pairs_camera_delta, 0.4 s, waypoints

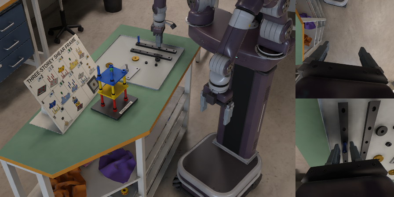R 67 -325 2236, 2 76 65, -26 63 -73, 32. L 247 56 1402, 2 76 65, 71 44 -55, 94. Base. Camera 2031, -2 -76 -65

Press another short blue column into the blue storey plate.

R: position x=+0 y=+0 z=+0 rotation rx=+0.1 ry=+0.0 rz=+0.0 grip=-32 | L: position x=+0 y=+0 z=+0 rotation rx=+0.0 ry=+0.0 rz=+0.1 | base forward=+0 left=+0 turn_left=+0.0
